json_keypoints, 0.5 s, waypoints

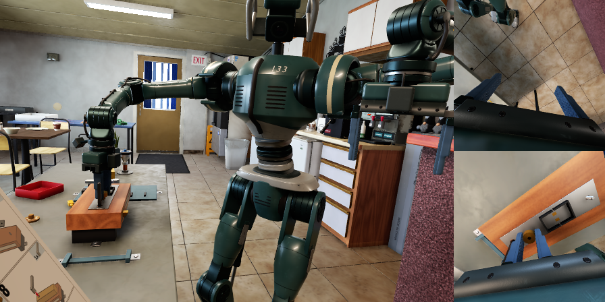R 471 -266 106, 0 0 -100, -86 -52 0, 23. L 328 392 301, 0 0 -100, 0 100 0, 110. Base. Camera 843 443 373, -78 -60 -17, -61 79 7
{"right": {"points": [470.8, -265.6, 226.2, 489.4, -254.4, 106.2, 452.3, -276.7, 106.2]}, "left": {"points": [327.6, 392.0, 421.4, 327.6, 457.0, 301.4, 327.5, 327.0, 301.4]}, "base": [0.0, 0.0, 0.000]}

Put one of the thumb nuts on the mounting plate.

{"right": {"points": [470.1, -265.7, 226.1, 479.2, -270.6, 106.1, 461.3, -260.7, 106.1]}, "left": {"points": [327.5, 391.9, 421.5, 327.5, 456.9, 301.5, 327.4, 326.9, 301.5]}, "base": [-0.1, 0.0, 0.000]}
